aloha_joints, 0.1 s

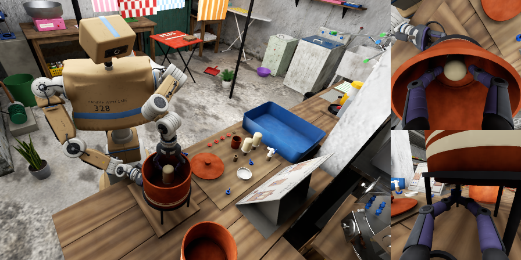R joints 39 -8 -93 52 43 6 140, 484 160 90, 68 71 17, 73 -69 -2, 0, tips 0 -6 145, 0 7 146. L joints 124 -4 -136 52 -74 54 30, 500 174 223, 0 0 -100, 34 94 0, 50, tips 0 33 146, 0 -33 147. Torso joints 460. Base. Camera 1032 44 907, -70 30 -65, 33 94 9
[2.171, -0.065, -2.371, 0.905, -1.289, 0.941, 0.518, 0.40, 0.000, 0.033, 0.146, 0.000, -0.033, 0.147, 0.689, -0.140, -1.628, 0.901, 0.755, 0.100, 2.441, 0.00, 0.000, -0.006, 0.145, 0.000, 0.007, 0.146, 0.460, 0.000, 0.000, 0.000]

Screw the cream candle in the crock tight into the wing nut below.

[2.171, -0.065, -2.370, 0.906, -1.289, 0.940, 0.518, 0.39, 0.000, 0.033, 0.146, 0.000, -0.033, 0.147, 0.691, -0.132, -1.629, 0.919, 0.756, 0.092, 2.435, 0.00, 0.000, 0.019, 0.129, 0.000, -0.030, 0.120, 0.460, 0.000, 0.000, 0.000]
